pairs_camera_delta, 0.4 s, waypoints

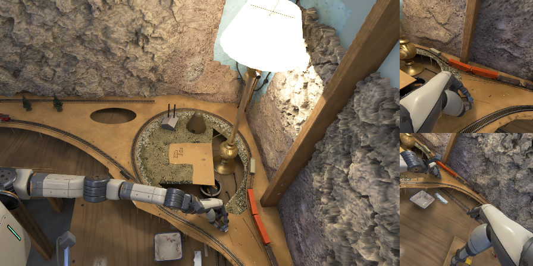R -186 385 629, -12 67 74, 98 -1 18, 96, tips 15 -12 123, 21 106 124, 4 106 125, -13 107 122, -28 104 102. L 85 326 980, 45 86 24, -70 51 -50, 1, tips 15 -34 124, 17 -55 126, 6 -44 68, -10 -40 60, -21 -40 55. Camera 949, 12 -67 -74

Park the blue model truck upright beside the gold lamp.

R: position x=+0 y=+0 z=+0 | L: position x=-9 y=-55 z=-6 rotation rx=+0.3 ry=-2.7 rz=-2.9 grip=-1 thumb thumb_x=+1 thumb_y=-12 thumb_z=-3 index index_x=+1 index_y=+12 index_z=-4 middle middle_x=+0 middle_y=+0 middle_z=-4 ring ring_x=+0 ring_y=-1 ring_z=-4 little little_x=+0 little_y=+0 little_z=-2
